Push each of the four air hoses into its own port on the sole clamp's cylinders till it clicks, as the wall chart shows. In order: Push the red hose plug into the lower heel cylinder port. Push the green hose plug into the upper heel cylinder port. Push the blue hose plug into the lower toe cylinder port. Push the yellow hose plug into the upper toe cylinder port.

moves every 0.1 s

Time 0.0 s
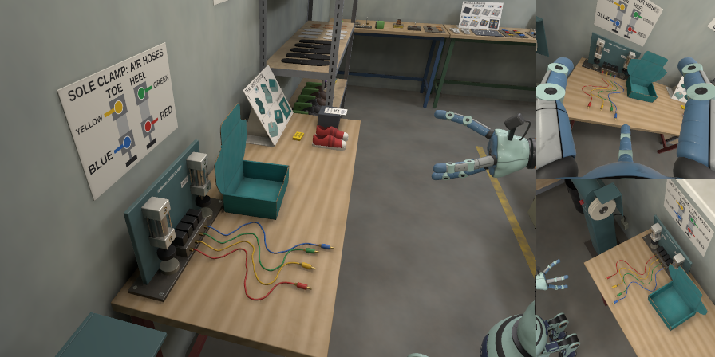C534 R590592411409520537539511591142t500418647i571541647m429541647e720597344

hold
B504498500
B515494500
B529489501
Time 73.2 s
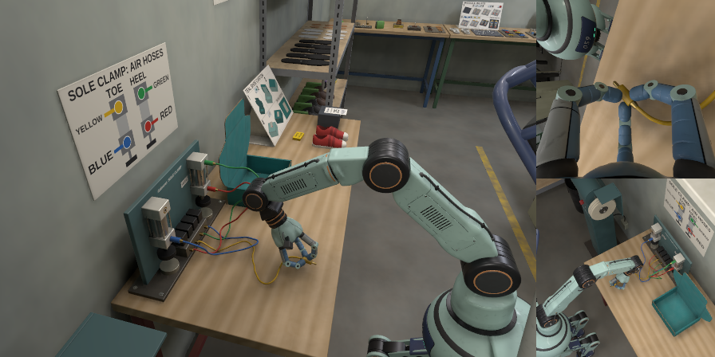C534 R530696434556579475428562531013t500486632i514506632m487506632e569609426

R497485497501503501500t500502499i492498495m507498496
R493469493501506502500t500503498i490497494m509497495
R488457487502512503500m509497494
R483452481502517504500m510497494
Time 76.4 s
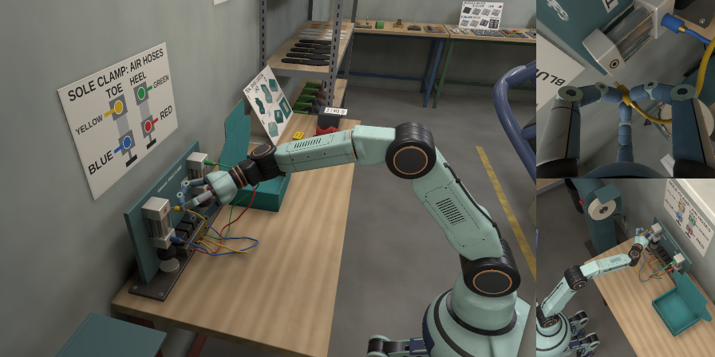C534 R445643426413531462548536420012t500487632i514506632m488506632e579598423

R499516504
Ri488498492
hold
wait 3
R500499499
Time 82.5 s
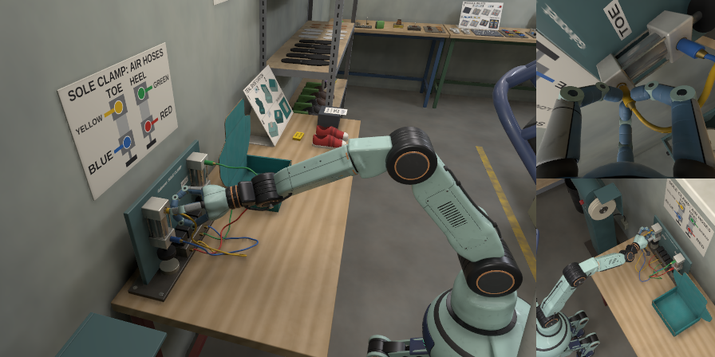C534 R439646430402519490517542411011t500487633i514508633m489506633e577598419

Rt500517487i479488482m521488481
Rm520489482
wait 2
R499501498
hold
R498501498
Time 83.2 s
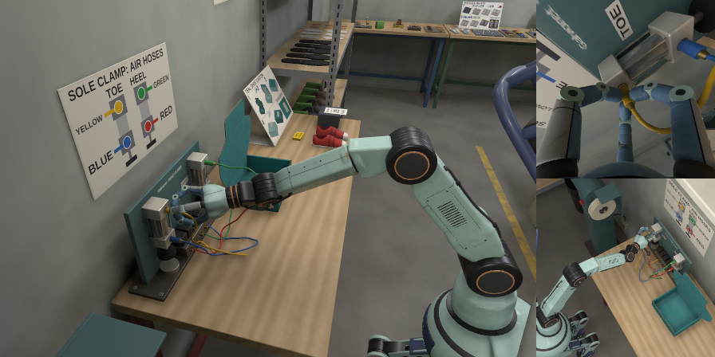C534 R439645430402519490517542411010t500488633i513507632m489506632e577598419

R497501498
R496501499
R495502499
R494502499
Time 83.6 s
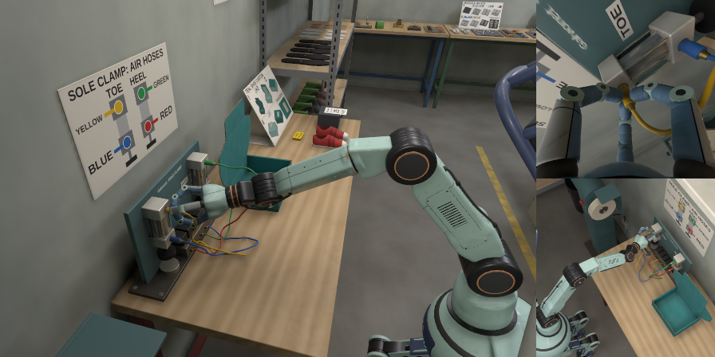C534 R438645430402519490517542411010t500488633i513507632m489506632e577599419

R492502499
R491502500
R490502500
R489502500
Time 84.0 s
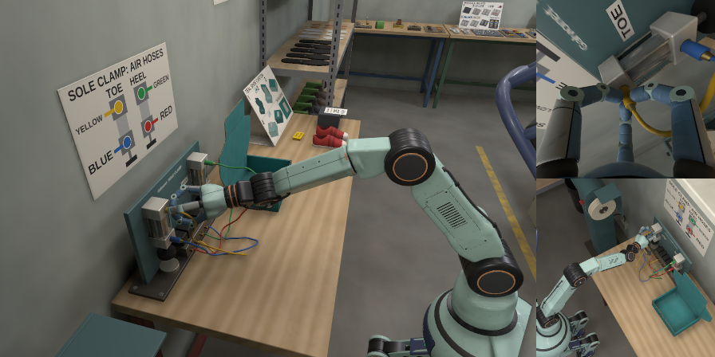C534 R437645430402519490517542411010t500488632i513508632m489506632e576600419

R490502500
R491502500
Rt500515490i480488484m520488483
hold
hold
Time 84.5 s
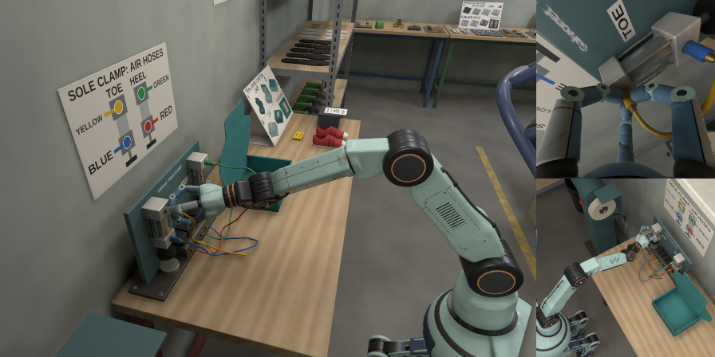C534 R436645430402519490517542411010t500489631i513509631m489507632e575600419

R496502498t500512492i482489487m518489486
R501502497t500503497i491494494m508495493
R502502497t500493501i502500500m496502499
R501501498t500490500i506503501m492505500
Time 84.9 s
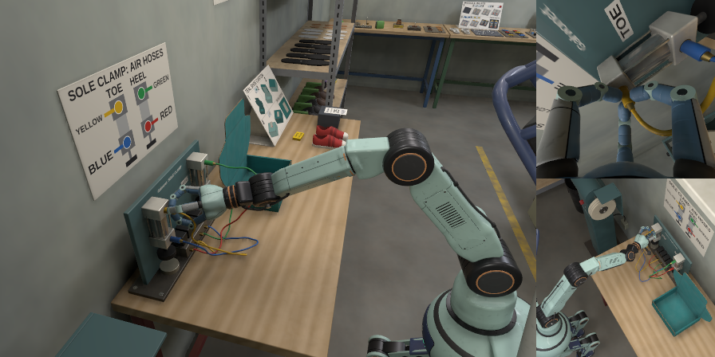C534 R437646430402519490517542411014t500485632i514507632m487506632e576599419

Rt500490501i506505501m492507501
R501499500t500494500i506505501
Rt500499500i502502500m498502500
Rt500507500i496498500m504497500
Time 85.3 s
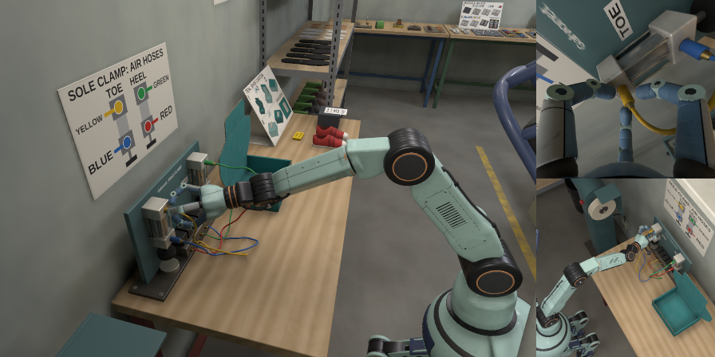C534 R437646430402519490518542411029t500478632i520512633m481512632e577599419

Ri496497500m504497500
Ri496497500m504497500
Rt500504500i496497500m504498500
Ri496498500m504498500
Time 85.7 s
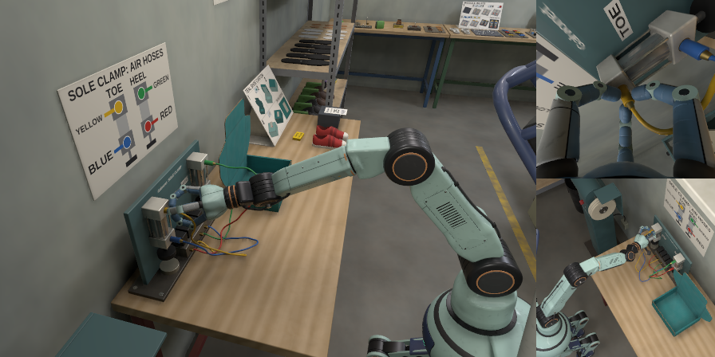C534 R437646430402519490518542411016t500485633i515508633m486508633e577599419

Rt500503500i495498500m504498500
Rt500499500i500500499m504497500
Rt500500499i499499499m501500500
R499500500t500507495i490494493m509495493
Rt500512492i482490487m515491487
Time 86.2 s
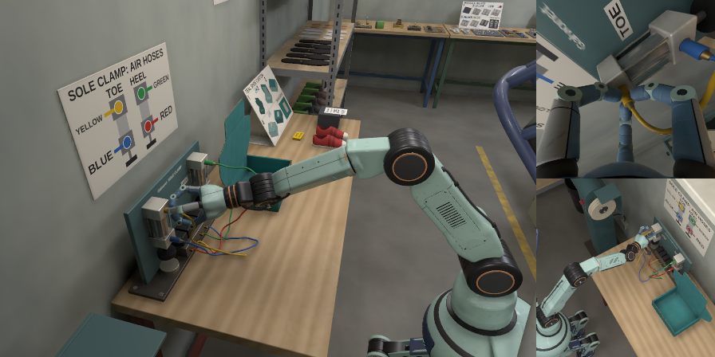C534 R437646430402519490518542411012t500486632i514507633m489506632e576599419

Rt500512492m515491487
hold
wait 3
R499500500
R498501500
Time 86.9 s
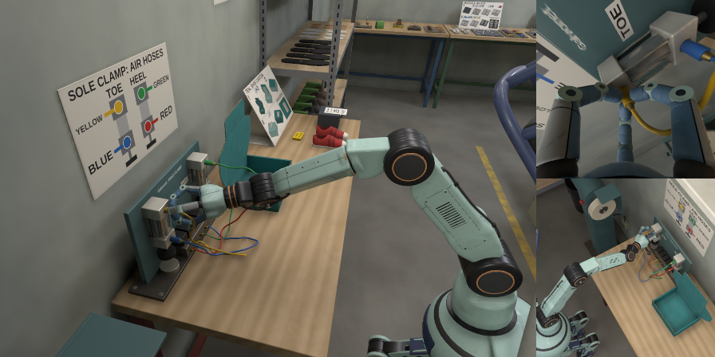C534 R437645430402519490517542411011t500487632i513507632m489506632e576599419

R496501500t500513491i482489485m517491486
R495501500t500515490i480488483m518490484
R494501500t500516489i478487481m520489482
R492501501
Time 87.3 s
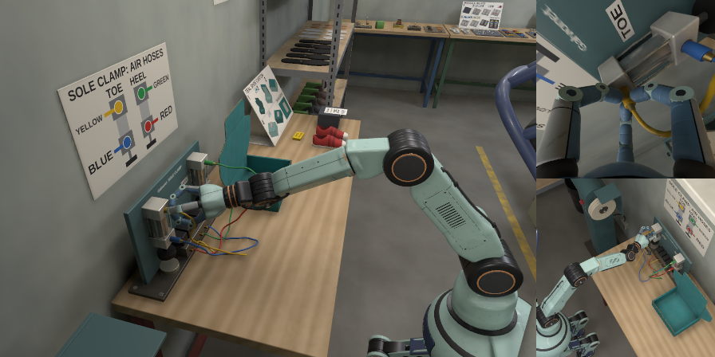C534 R437645430402519490517542411010t500488631i513508632m489507631e576600419

R491501501
R490501501
hold
hold
R495502499
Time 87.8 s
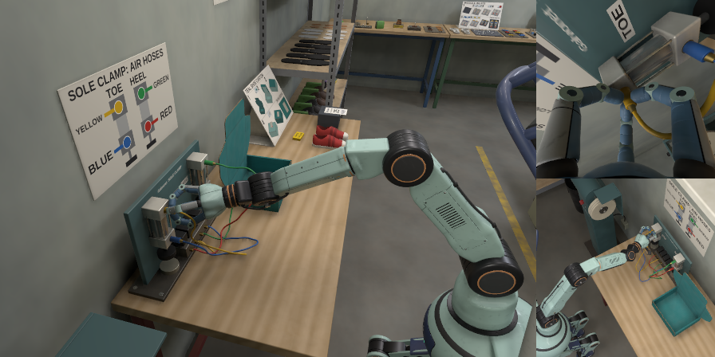C534 R436645430402519490517542411010t500489630i512509631m489508631e575600419

R500502498
R501502498
R501501498
R501501498
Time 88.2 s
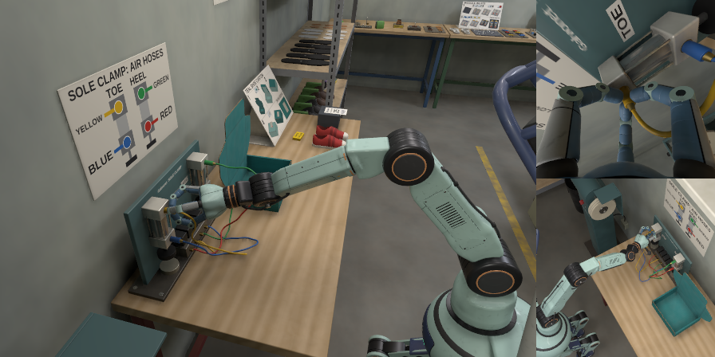C534 R437645430402519490517542411010t500488631i513508632m489506631e576599419

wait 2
Rt500513490i480488483m518490484
R500501498t500504496i490494492m508495493
Rt500493501i503501499m495503500
R499501499t500489502i508504500m491506501
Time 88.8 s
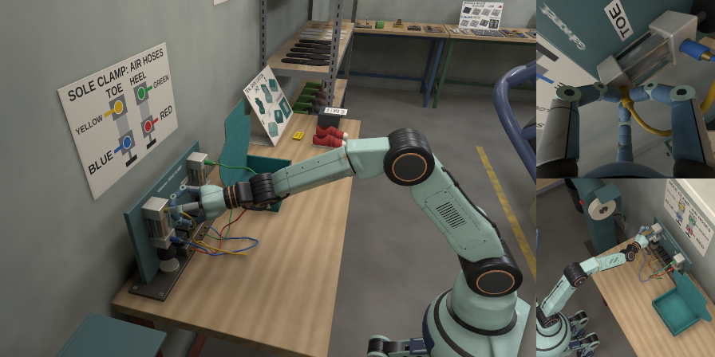C534 R437646429402519490517542411014t500484632i514507632m487506631e576599419

Rt500489502i508506501m490507501
Rt500494500i507505501
Ri502502501m497502501
hold
R501500500t500501500
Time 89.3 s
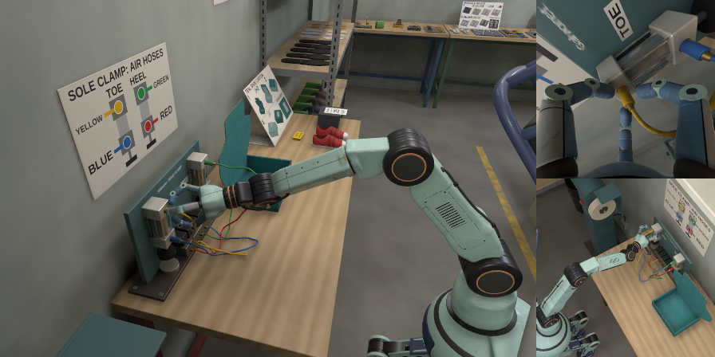C534 R437646430402519490518542411032t500476632i521512633m479512633e576599419

R503500500
R506498501t500500501
R509497503t500499500
R512495506i501500500m499500500
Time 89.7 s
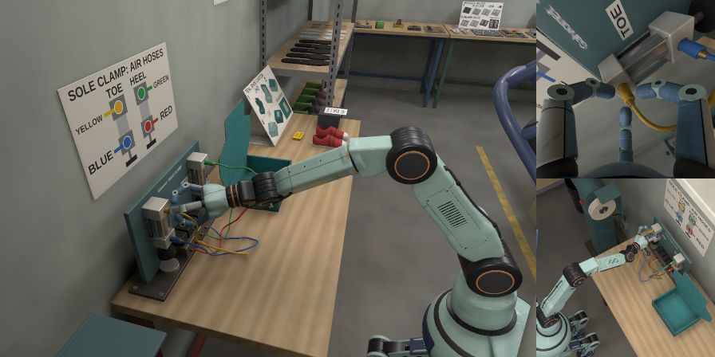C534 R439645430402519490518542411032t500476633i521512633m479512633e578598419

R516494510t500499500
R517488512
R516483512
R516477508t500494500i505503500m496503500
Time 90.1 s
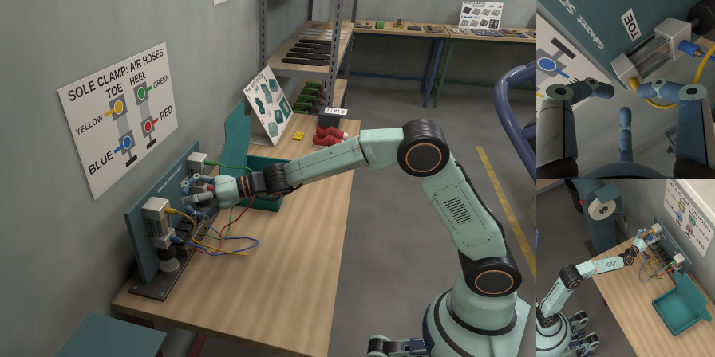C534 R446640435402519490518542411033t500475633i521512633m478512633e584593420

R519470501
R525467494t500496500
R533466491
R538468489
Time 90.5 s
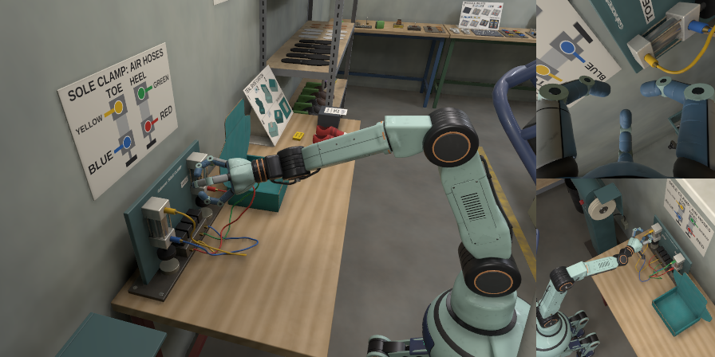C534 R457626433402519490517542411043t500470633i526515633m474515633e597585417

R541473489
R536480490
R527488493
R516494495
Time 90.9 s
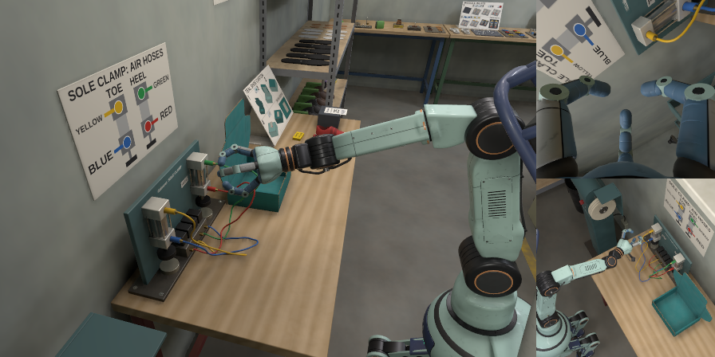C534 R473617429402519490517542411044t500470633i526515633m474515633e613578412

hold
hold
hold
hold
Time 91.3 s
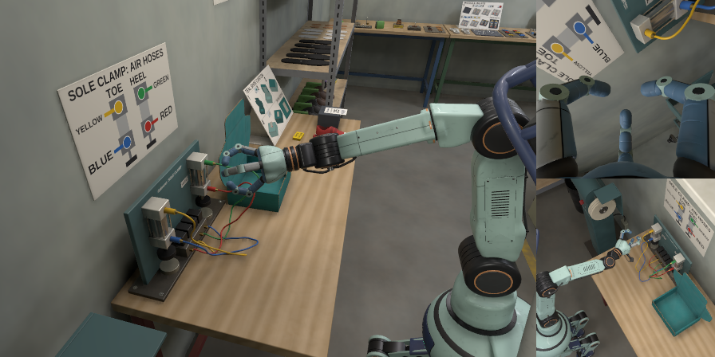C534 R474616428402519490518542411044t500470633i526515633m474515633e615578412

hold
hold
hold
hold
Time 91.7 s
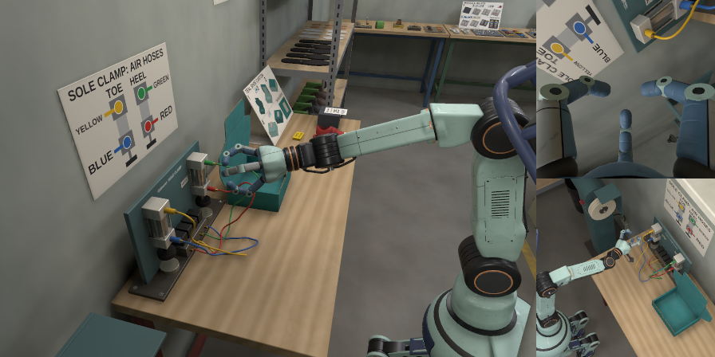C534 R474616428402519490518542411044t500470633i526515633m474515633e615578412

hold
hold
hold
hold
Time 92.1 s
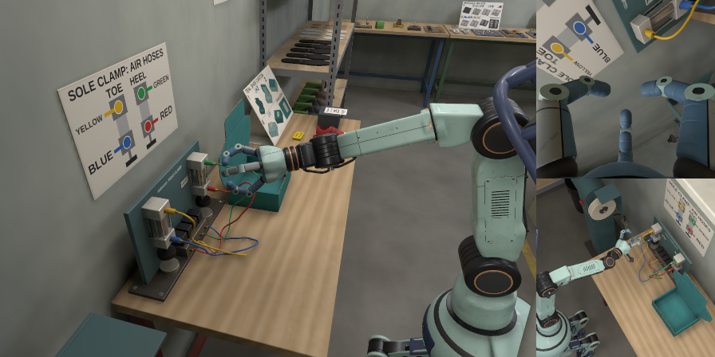C534 R474616428402519490518542411044t500470633i526515633m474515633e615578412

done
